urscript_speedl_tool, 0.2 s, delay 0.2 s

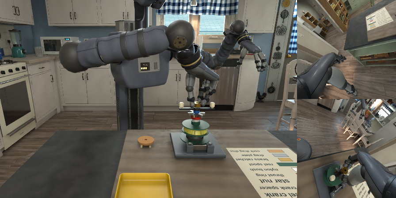R 151 184 596, 0 100 0, 79 0 61, 23, tips 17 27 125, 24 66 126, 6 65 126, -10 42 56, -22 42 51. L 499 133 1004, 0 100 0, -51 0 86, 96, tips 15 12 123, 21 -106 124, 4 -106 125, -13 -107 122, -28 -104 102. Base. Camera 344, 0 28 96, 100 0 0

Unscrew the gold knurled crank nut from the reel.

speedl(in_tool([0.005, 0.002, 0.003, 0.01, 0.01, 1.65]), a=5) # right
rq_move(169) # right
set_thumb([0.000, 0.000, 0.000]) # right
set_index([0.000, -0.005, 0.000]) # right
set_middle([0.000, 0.000, 0.000]) # right
set_ring([0.000, 0.000, 0.020]) # right
set_little([-0.004, -0.002, 0.017]) # right
speedl(in_tool([0.000, 0.000, 0.000, 0.00, 0.00, 0.00]), a=5) # left
rq_move(0) # left
set_thumb([0.000, 0.000, 0.000]) # left
set_index([0.000, 0.000, 0.000]) # left
set_middle([0.000, 0.000, 0.000]) # left
set_ring([0.000, 0.000, 0.000]) # left
set_little([0.000, 0.000, 0.000]) # left
set_base([0.000, 0.000, 0.00])
